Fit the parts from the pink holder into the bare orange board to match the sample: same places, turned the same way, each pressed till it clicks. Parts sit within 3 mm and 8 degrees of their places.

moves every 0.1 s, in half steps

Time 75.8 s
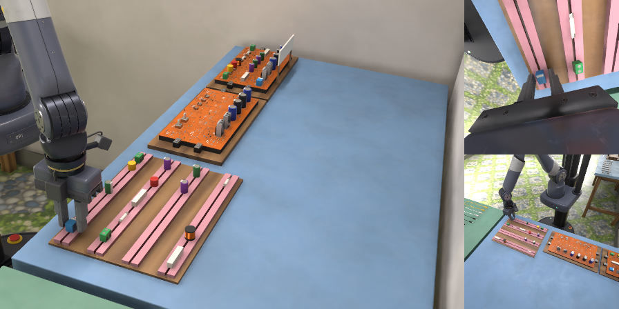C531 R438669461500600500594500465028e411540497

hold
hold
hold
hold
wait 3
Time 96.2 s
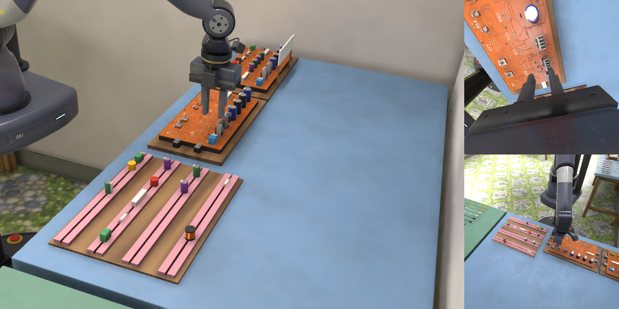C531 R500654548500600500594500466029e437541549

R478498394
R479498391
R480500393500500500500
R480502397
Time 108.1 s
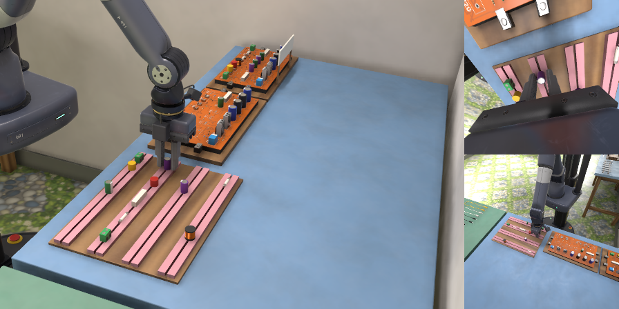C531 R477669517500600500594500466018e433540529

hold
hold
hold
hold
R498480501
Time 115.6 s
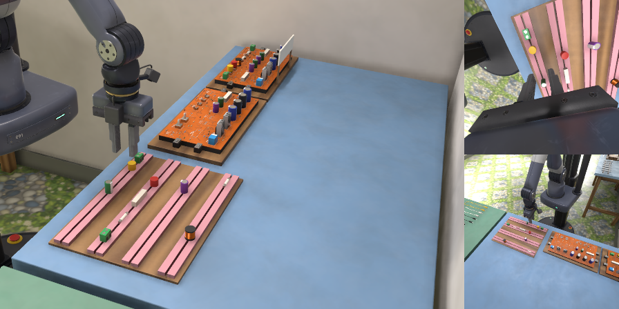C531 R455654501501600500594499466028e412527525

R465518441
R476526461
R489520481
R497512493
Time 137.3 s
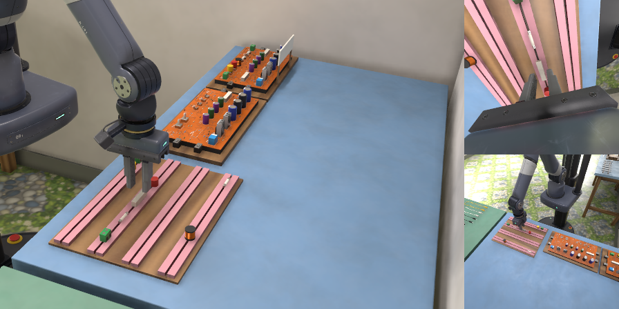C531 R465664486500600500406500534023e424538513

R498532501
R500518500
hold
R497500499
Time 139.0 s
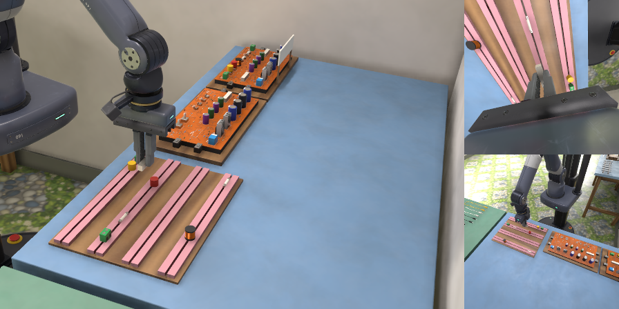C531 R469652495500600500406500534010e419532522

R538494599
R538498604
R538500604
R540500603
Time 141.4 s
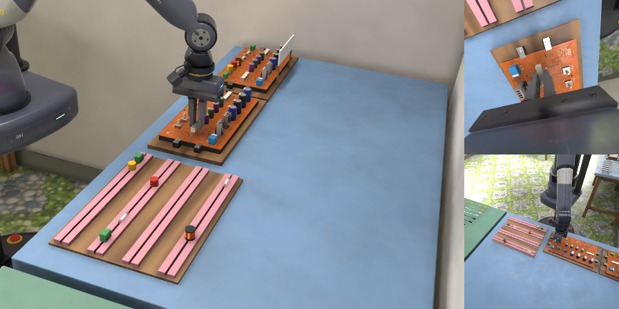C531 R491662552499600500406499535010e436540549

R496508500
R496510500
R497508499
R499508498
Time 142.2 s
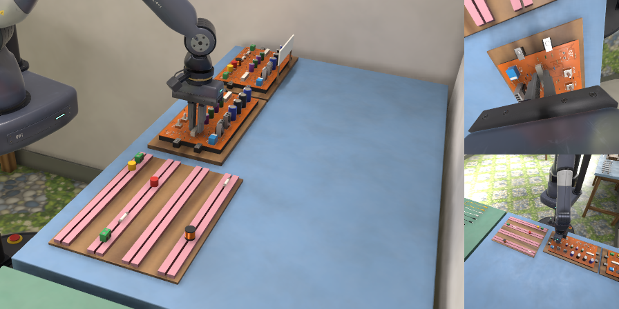C531 R491665552500600500406500535010e438542549

R497520499
R497520499500500500500
R497516499
hold
hold
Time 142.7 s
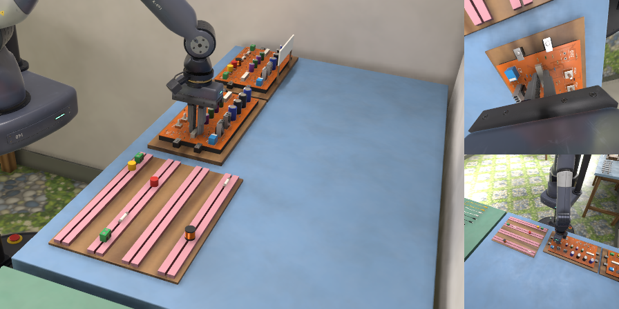C531 R491666552500600500406500535010e438543549

R497508499
R497502499
R497498499
R497496499
hold
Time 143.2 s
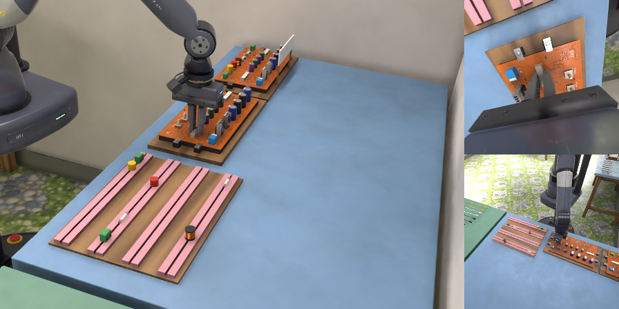C531 R491666552500600500406500535010e438543549

hold
R497496499500500500513
hold
hold
R497498499
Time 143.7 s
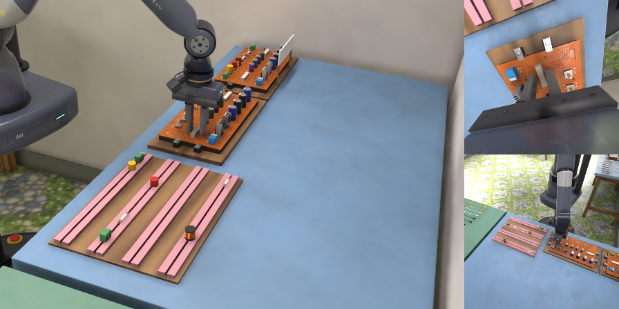C531 R491666552500600500406500535023e438542549

hold
hold
R497484499
R497466497500500500503
R485450487
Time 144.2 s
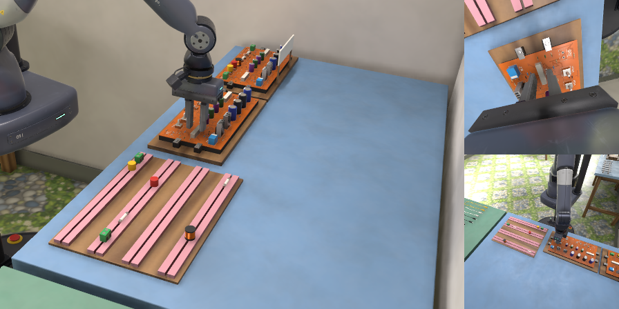C531 R491663552500600500406500535023e436540549

R470444472
R451458454
R434478437
R427492430
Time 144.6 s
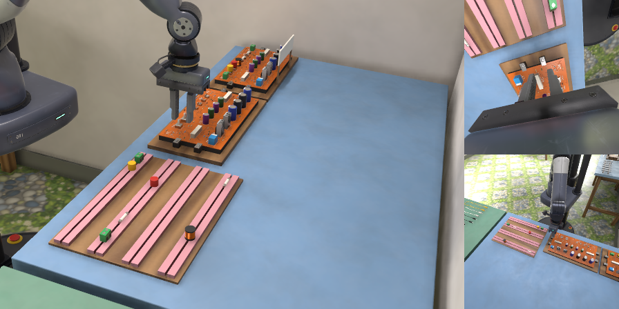C531 R481654542500600500406500535026e426532544

R424498429
R427502432
R432504436
R446514450
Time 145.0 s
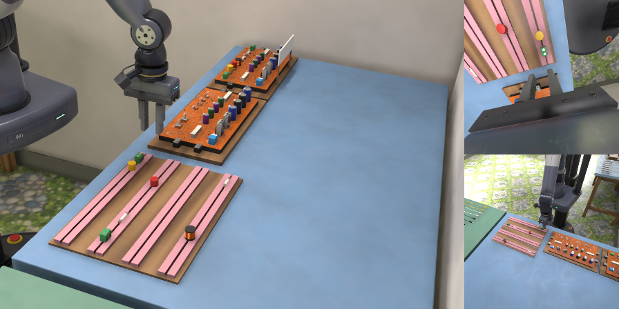C531 R465655527500600500406500534026e417528537

R463522466
R478522481
R491516491
hold
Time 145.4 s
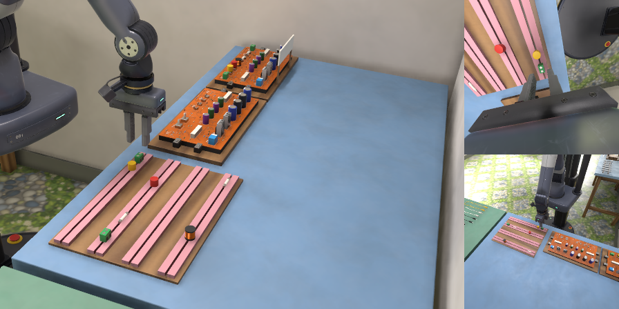C531 R460659522500600500406500535026e418529534

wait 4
R500500500
hold
R498500501
R498500501
hold
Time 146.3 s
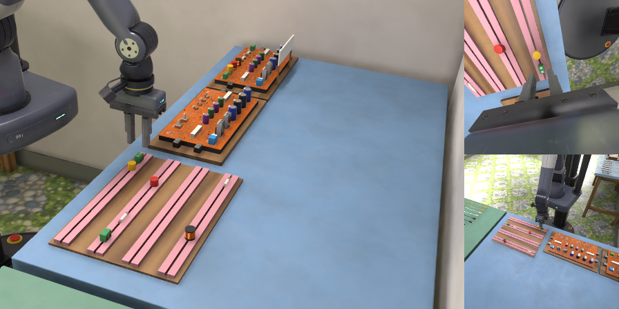C531 R461659523500600500406500535026e419529534

R499502498
R497512499
R498524501
R498534501
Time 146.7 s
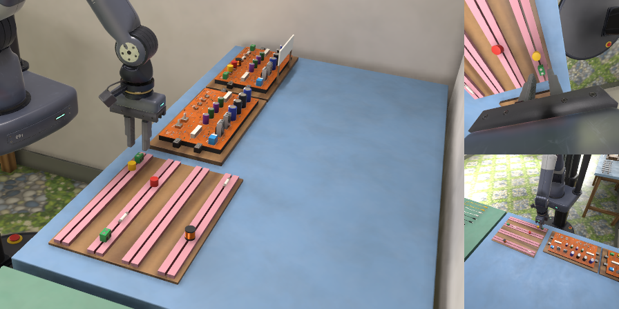C531 R461662523500600500406500535026e421530533

R498540501
R497532499
R497518499
R497508499
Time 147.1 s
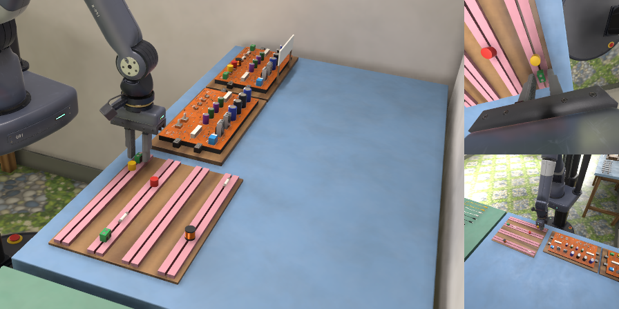C531 R460669523500600500406500535026e427534532

hold
hold
R500498500500500500474
hold
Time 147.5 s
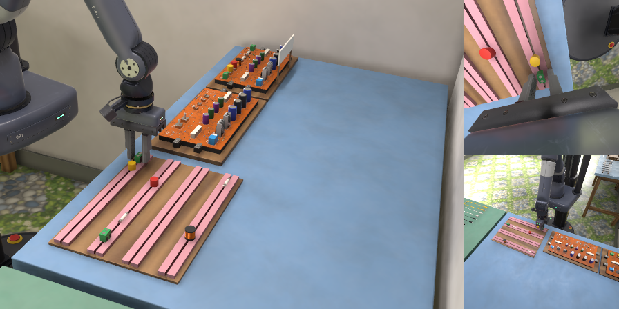C531 R460670523500600500406500535021e427534532

hold
hold
hold
hold
R497480499
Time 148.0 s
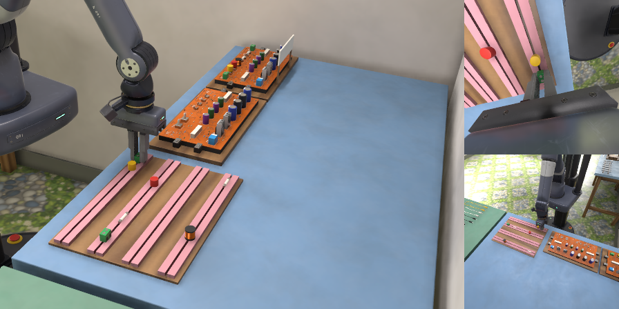C531 R461670523500600500406500535012e427535532

R498460501
R499438503
R503426507500502500500
R512434527500508500500
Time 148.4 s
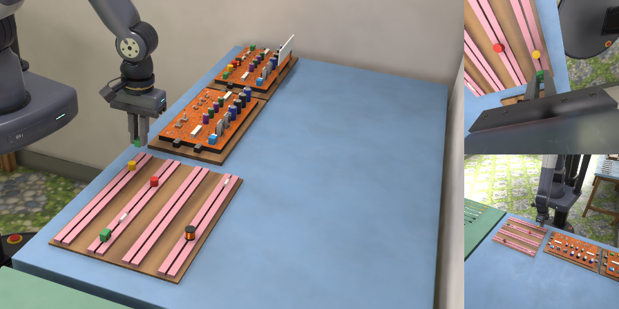C531 R461657524500600500406500535012e417528535

R520456550500516500500
R527478565500532500500
R530492572502552499500
R532498576502572499500
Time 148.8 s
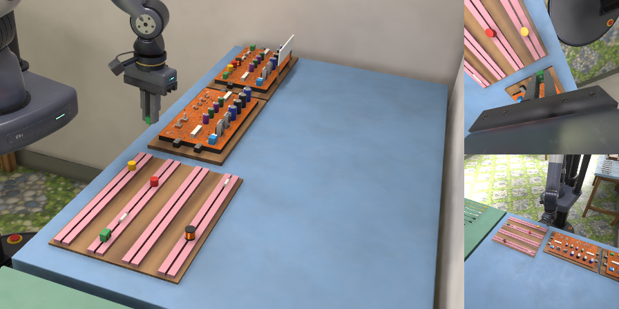C531 R467651537500600499418500557012e415526542

R532500576500588500500
R532500576500596500500
R532498576501598497500
R531498574501598497500
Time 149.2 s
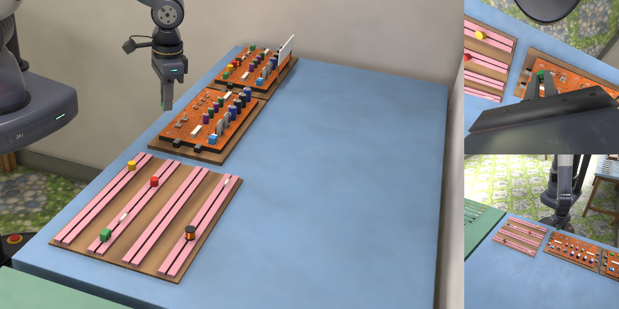C531 R474651554500600499475501597012e420528550

R531500574502598499500
R531500574502600499500
R532500576500600500500
R532500576500600500500
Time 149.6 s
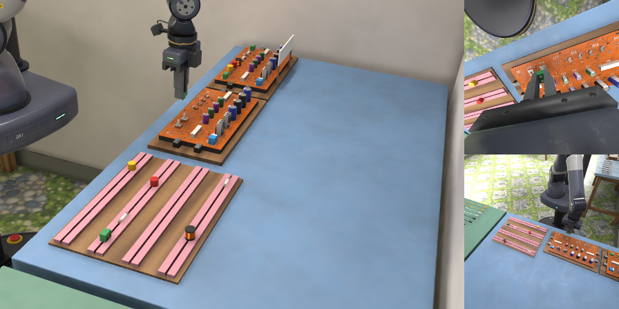C531 R481651571499600500548501588012e424532558

R532500576501600497500
R531498574501598497500
R532498576499598498500
R532500576500598500500
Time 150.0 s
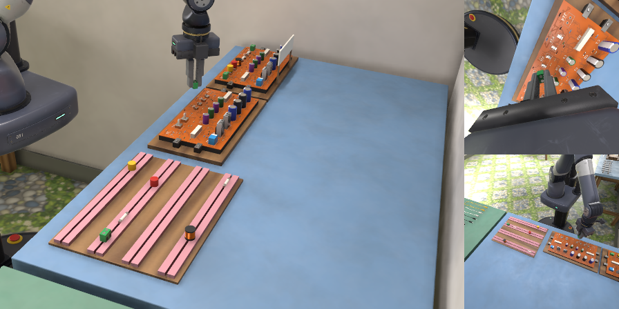C531 R488651586500600500592500540012e429537566

R531500574502592499500
R531502574501576497500
R530506572499558498500
R526520563500536500500
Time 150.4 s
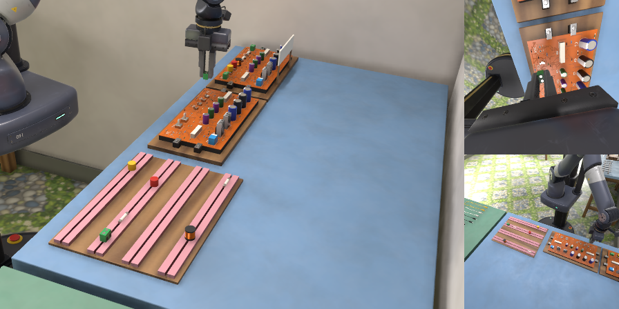C531 R496652604500600499597500474012e434545575

R521534547502518499500
R512542527502508499500
R502540510
R499528503
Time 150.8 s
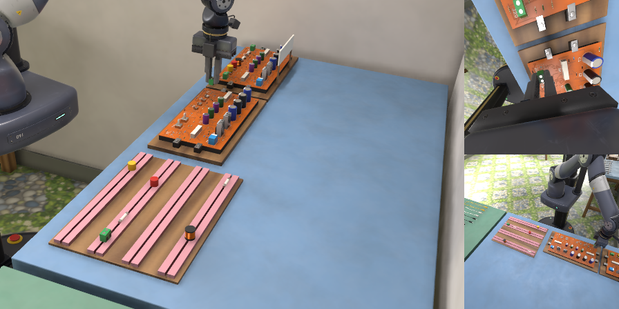C531 R499660612499600500594500466012e439552580

R497514499
R499504498
hold
hold
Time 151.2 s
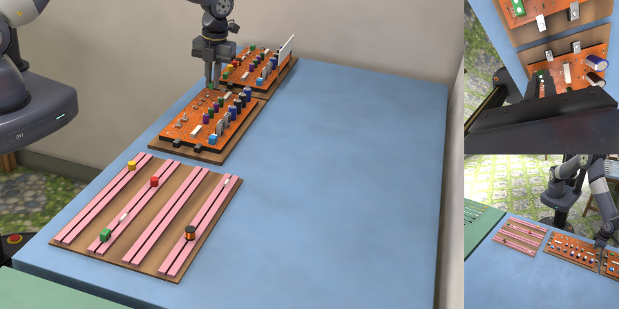C531 R499663612500600500594500466012e440553580

hold
R497502499
R497506499
R497508499
R497508499
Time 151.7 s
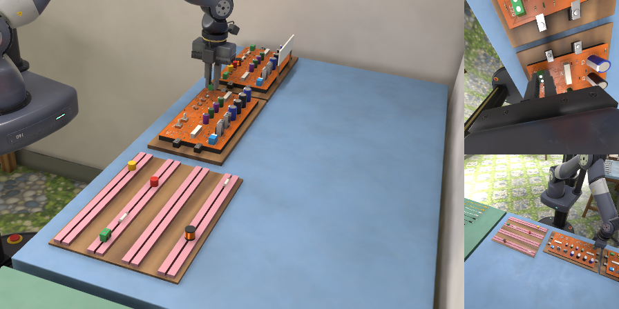C531 R499664612500600500594500466012e440554580

R499508498
R497508499
R497508499
R497512499
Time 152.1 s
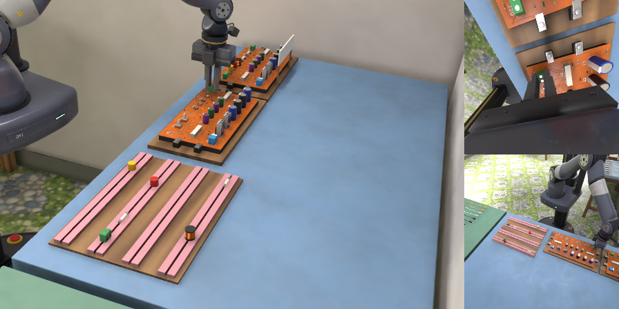C531 R499665612500600500594500466012e440555581

R497516499
R497520499
R497520499
R497516499
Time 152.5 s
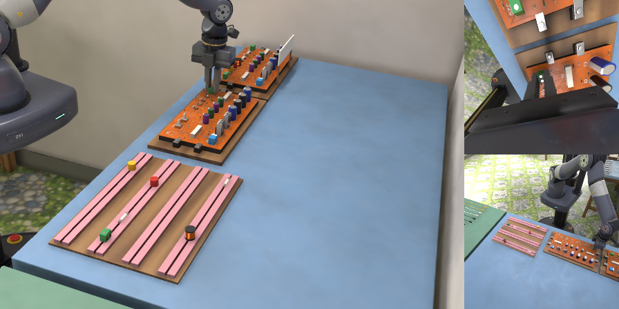C531 R499666612500600500594500466012e441555581

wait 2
R497510499
R497504499
R497500499
R497498499
R497496499
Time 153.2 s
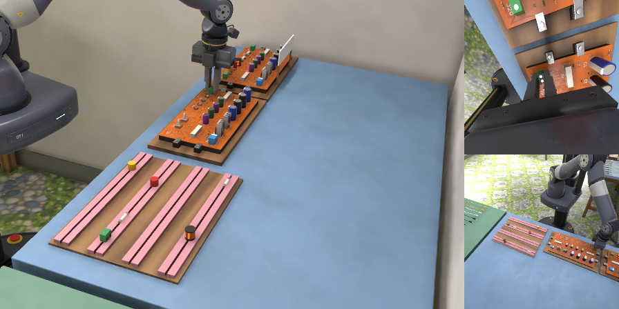C531 R499666612500600500594500466012e441555581

hold
hold
R497496499500500500513
hold
hold
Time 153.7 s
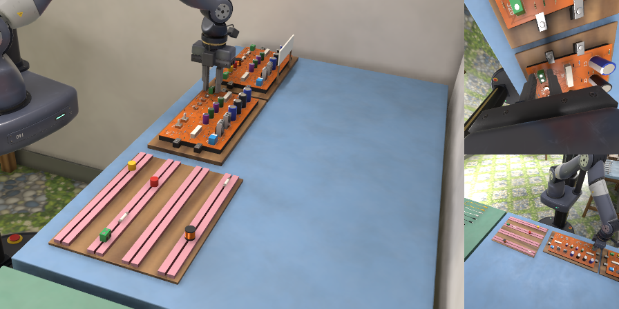C531 R499666612500600500594500466025e441555581

hold
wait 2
R499480498
R499460494500500500518
R501446473500498500500
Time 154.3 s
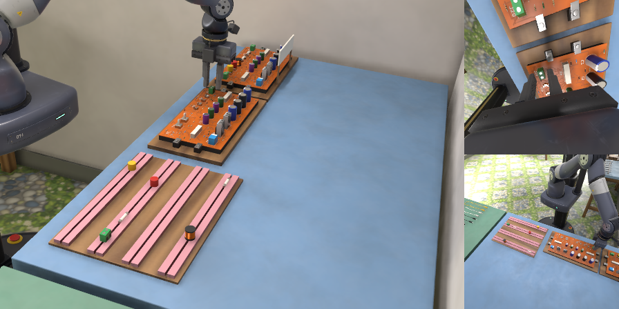C531 R499662611500600500594500466029e439553580

R504446446500494500500
R508462415500486500500
R509484399500474500500
R510496390500460500500
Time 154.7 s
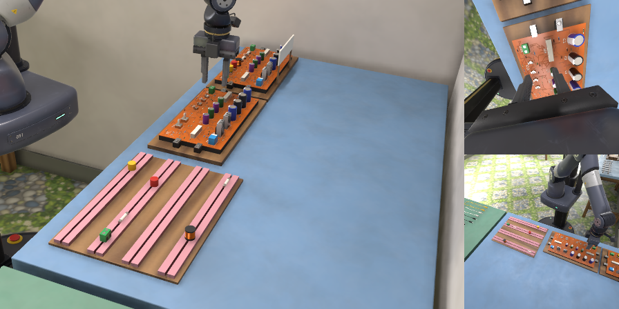C531 R501654595500600500597500477043e437546570

R509498388500452500500
R509498388500446500500
R508498391500444500500
R509498388500444500500
